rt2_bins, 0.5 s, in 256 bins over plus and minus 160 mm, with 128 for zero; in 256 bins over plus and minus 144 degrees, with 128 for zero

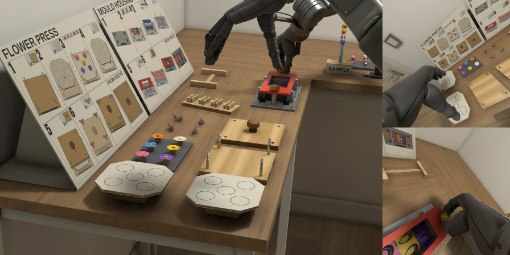R 489 -367 863, 0 -1 -100, 47 -88 1, 15, tips 10 32 123, 23 63 125, 6 61 125, -10 43 56, -22 42 51. L 499 306 1059, 0 0 -100, -100 0 0, 96, tips 15 12 123, 21 -106 124, 4 -106 125, -13 -107 122, -28 -104 102. Base. Camera 333 1354 1340, 23 -90 -37, -97 -25 3

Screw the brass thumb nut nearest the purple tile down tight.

0 128 128 128 128 128 119 255 128 128 128 128 128 128 128 128 128 128 128 128 128 128 128 128 128 128 128 128 128 0 128 128 128 128 128 128 128 128 128 128 128 128 128 128 128 128 128 128
